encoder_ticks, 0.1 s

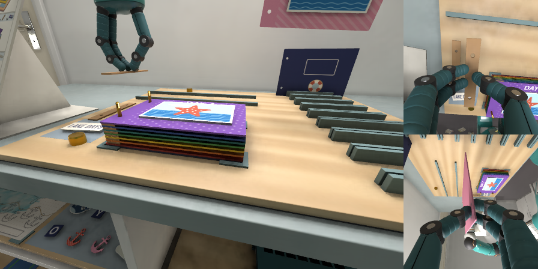R joints 120 76 -65 77 -41 88 29, 555 -165 1051, -11 70 -71, -99 -15 0, 0, tips 0 -5 145, 12 9 146, -12 7 146. L joints 148 77 -118 105 -65 75 -41, 506 250 886, -4 0 -100, 4 -100 0, 4, tips 0 10 144, 12 -11 146, -12 -11 145. Torso joints 344. Base. Head 13 25. Camera 180 21 898, 88 21 -42, 23 -97 0
3412,2907,1308,2925,1585,3045,2376,0,0,-5,145,12,9,146,-12,7,146,3733,2929,709,3237,1311,2902,1580,4,0,10,144,12,-11,146,-12,-11,145,344,0,0,2048,2199,2331

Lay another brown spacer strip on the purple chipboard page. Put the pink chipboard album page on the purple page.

3415,2907,1309,2925,1585,3046,2378,0,0,20,129,12,-12,135,-12,-13,135,3749,2956,738,3361,1288,2893,1672,3,0,9,143,12,-10,145,-12,-11,145,343,0,0,2048,2199,2331
